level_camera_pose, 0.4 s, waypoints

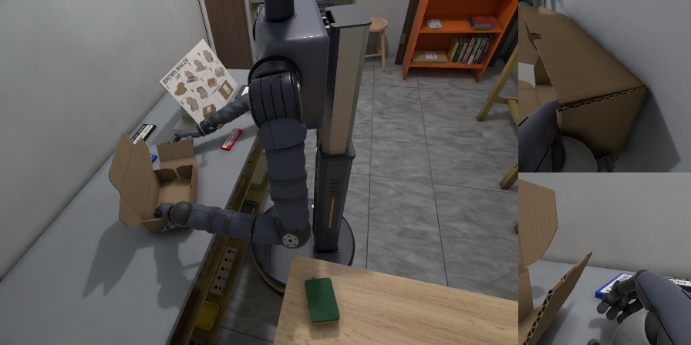R -446 791 873, -44 64 -63, -88 -45 16, 31, tips 15 23 124, 21 69 125, 4 70 125, -12 71 122, -28 72 109. L -423 800 513, -69 70 -20, 10 -18 -98, 5, tips 13 -38 122, 20 -59 123, 4 -57 124, -12 -55 120, -27 -60 109. Base. Camera 1583, -9 73 68, 99 12 0
R388698468456564437412455516031t500500500i500500500m500500500r500500500l500500500 L394700378431570480510482402005t500500500i500500500m500500500r500500500l500500500 B500500500

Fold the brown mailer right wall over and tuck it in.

R389693453464563431414449498031 L394702378430569482509483402000t502480491i500508497m500504498
